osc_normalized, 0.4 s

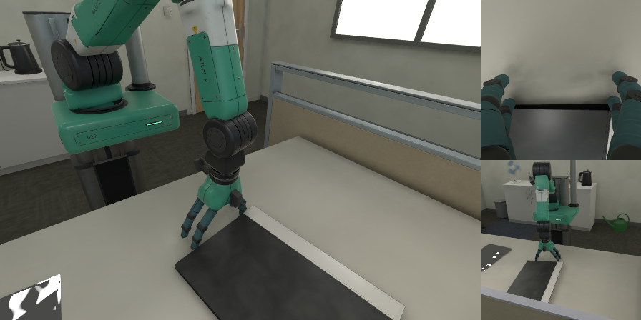R 427 126 20, -18 -3 -98, -14 99 -1, 126, tips 18 -74 146, 18 74 146, -18 74 147, -18 -74 146. Camera 788 -95 447, -67 54 -52, 61 79 3

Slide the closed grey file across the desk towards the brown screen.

[0.488, 0.178, -0.017, 0.026, -0.204, -0.150, -1.00, 0.000, 0.000, 0.000, 0.000, 0.000, 0.000, 0.000, 0.000, 0.000, 0.000, 0.000, 0.000]
